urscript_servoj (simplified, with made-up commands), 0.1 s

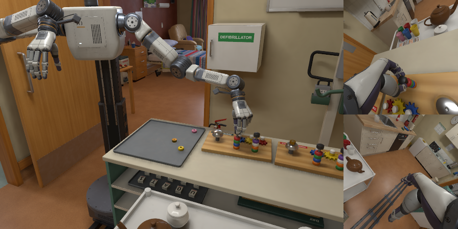R joints 88 13 -76 86 -128 90 -112, 624 21 448, 0 0 -100, 100 0 0, 96, tips 15 -12 123, 21 106 124, 4 106 125, -13 107 122, -28 104 102. L joints 13 45 36 45 53 -60 -51, 426 739 119, 0 0 -100, -98 -18 0, 20, tips 15 -29 124, 24 -64 125, 6 -63 125, -10 -42 56, -22 -42 51. Torso joints 914. Base. Camera 1474 485 640, -92 -5 -39, -4 100 -2
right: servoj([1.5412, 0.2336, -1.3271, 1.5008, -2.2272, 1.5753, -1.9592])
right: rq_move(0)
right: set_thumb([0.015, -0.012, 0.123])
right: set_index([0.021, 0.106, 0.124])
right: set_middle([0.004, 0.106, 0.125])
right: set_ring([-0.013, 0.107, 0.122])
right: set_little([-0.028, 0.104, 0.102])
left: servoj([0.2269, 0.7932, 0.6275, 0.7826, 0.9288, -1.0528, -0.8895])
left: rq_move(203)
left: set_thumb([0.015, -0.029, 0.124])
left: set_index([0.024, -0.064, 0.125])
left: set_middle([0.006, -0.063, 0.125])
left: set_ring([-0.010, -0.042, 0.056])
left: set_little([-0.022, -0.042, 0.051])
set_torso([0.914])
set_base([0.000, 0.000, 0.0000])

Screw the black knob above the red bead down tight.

right: servoj([1.5417, 0.2369, -1.3262, 1.5063, -2.2264, 1.5773, -1.9576])
left: servoj([0.3045, 0.8422, 0.5957, 0.6391, 1.0264, -1.1223, -1.1417])
left: rq_move(243)
left: set_thumb([0.016, -0.042, 0.120])
left: set_index([0.023, -0.057, 0.123])
left: set_middle([0.006, -0.058, 0.123])
left: set_ring([-0.011, -0.042, 0.057])
left: set_little([-0.021, -0.041, 0.051])
set_base([0.000, 0.000, 0.0001])
